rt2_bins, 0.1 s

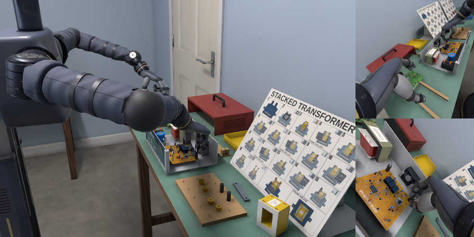R 542 -108 873, 6 -4 -100, 90 44 4, 8, tips 15 34 124, 24 56 125, 6 57 125, -10 42 58, -22 41 53. L 467 299 953, -8 -39 -92, -86 50 -14, 86, tips 15 4 124, 24 -97 125, 6 -97 125, -10 -40 66, -22 -39 59. Base. Camera 244 -1076 1397, 22 90 -37, 97 -24 -2

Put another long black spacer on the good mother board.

0 128 128 128 128 128 128 213 128 128 128 128 129 128 128 129 128 128 128 129 128 128 128 128 128 128 128 128 128 27 128 128 128 128 128 128 128 128 128 128 128 128 128 128 128 128 128 128
